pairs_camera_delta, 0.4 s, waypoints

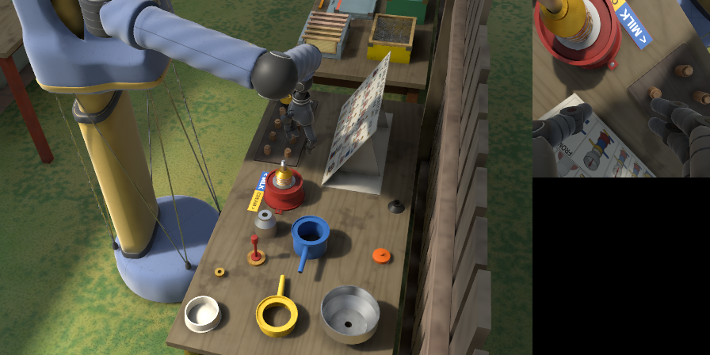R 126 -132 2077, 3 71 70, -52 -58 62, 80, tips 0 -52 176, 15 51 178, -15 51 178. Base. Camera 1507, -4 -71 -71

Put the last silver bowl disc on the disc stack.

position x=+24 y=-92 z=+115 rotation rx=+0.3 ry=+2.2 rz=+1.6 grip=+1 thumb thumb_x=+0 thumb_y=+0 thumb_z=+0 index index_x=+0 index_y=+0 index_z=+0 middle middle_x=+0 middle_y=+1 middle_z=+0 | base forward=+0 left=+0 turn_left=+0.0
